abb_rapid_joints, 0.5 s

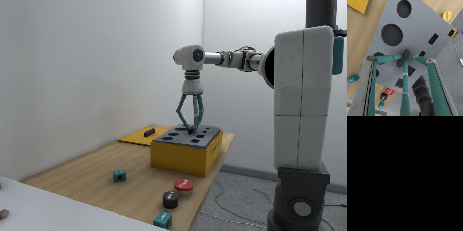R joints 116 69 -106 127 -82 92 53, 365 -255 126, -3 -5 -100, -100 -7 3, 6, tips 0 -17 198, 3 4 199, -5 4 197. Torso joints 284. Base. Camera 79 539 343, 42 -89 -19, -90 -43 2
MoveAbsJ [116.3,68.9,-106.0,127.2,-82.4,92.3,52.8], vmax, fine, tool0;
g_MoveTo 6.1;
Set_thumb [0.0,-17.1,198.5];
Set_index [2.8,3.9,198.8];
Set_middle [-5.0,4.1,197.3];
Set_torso [284.5];
Set_base [0.0,0.0,0.0];

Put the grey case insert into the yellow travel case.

MoveAbsJ [115.7,71.8,-105.9,129.3,-84.4,90.3,52.2], vmax, fine, tool0;
g_MoveTo 19.7;
Set_thumb [0.0,4.2,190.9];
Set_index [-19.6,-16.2,184.8];
Set_middle [16.7,-9.8,185.5];
Set_base [0.0,0.2,0.0];
